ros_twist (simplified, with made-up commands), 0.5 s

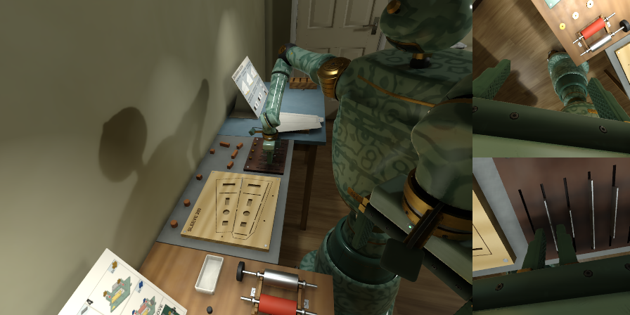R 194 -429 44, 0 0 -100, -64 -77 0, 17. L 451 291 443, 0 0 -100, 0 -100 0, 110. Base. Camera 678 357 762, -30 -74 -60, -90 43 -8

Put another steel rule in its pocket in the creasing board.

right_twist: {linear: {x: 0.001, y: -0.001, z: -0.026}, angular: {x: 0.00, y: 0.00, z: 0.00}}
right_gripper: {position: 0.017}
left_twist: {linear: {x: 0.000, y: 0.000, z: 0.000}, angular: {x: 0.00, y: 0.00, z: 0.00}}
left_gripper: {position: 0.110}
cmd_vel: {linear: {x: 0.000, y: 0.000}, angular: {z: 0.000}}
